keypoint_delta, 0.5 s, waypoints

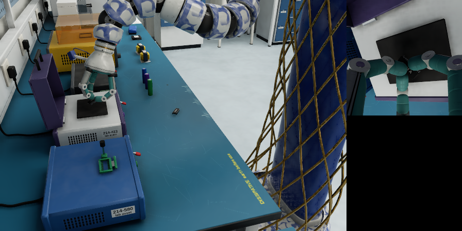R -252 425 834, -28 90 -33, 50 43 75, 8, tips 0 -5 130, 15 6 132, -15 5 132. Camera 1328, 0 50 87, 100 1 0

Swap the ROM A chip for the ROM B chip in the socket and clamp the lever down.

R499507502503503506495496493t500500500i494499497m506499497
